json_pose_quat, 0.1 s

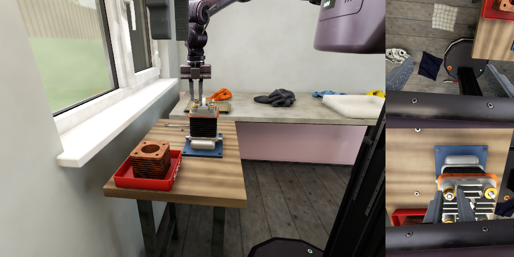R 463 -230 191, 0 0 -100, -100 -8 0, 20. L 434 227 399, 0 0 -100, 0 -100 0, 110. Base. Camera 369 512 383, 14 -91 -40, -99 -14 -2
{"right": {"position": [0.463, -0.230, 0.191], "rotation": [0.000, 0.736, -0.677, -0.001], "gripper": 0.020}, "left": {"position": [0.434, 0.227, 0.399], "rotation": [0.001, -1.000, 0.001, 0.000], "gripper": 0.110}, "base": [0.000, 0.000, 0.000]}

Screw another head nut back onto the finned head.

{"right": {"position": [0.464, -0.230, 0.191], "rotation": [0.001, 0.880, -0.475, -0.001]}}
